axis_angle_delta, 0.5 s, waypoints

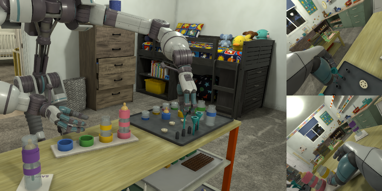R 557 -131 99, 64 73 -25, 75 -66 0, 73, tips 21 11 154, 30 104 155, 6 105 154. L 814 247 138, 0 0 -100, -87 50 0, 25, tips 22 -34 153, 30 -79 154, 5 -81 155. Base. Camera 1442 -705 509, -66 70 -27, 72 69 4

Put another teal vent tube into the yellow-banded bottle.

right position: 0.0 0.0 0.0; gripper: 7.3; thumb: 0.0 0.0 0.0; index: 0.0 0.0 0.0; middle: 0.0 0.0 0.0
left position: -3.8 -7.6 7.5; rotation: -0.04 0.22 -0.97 1.4; gripper: 1.0; thumb: 0.1 -2.0 -0.5; index: -0.1 1.3 -0.4; middle: 0.1 0.8 -0.3
base: 0.0 0.0 0.0
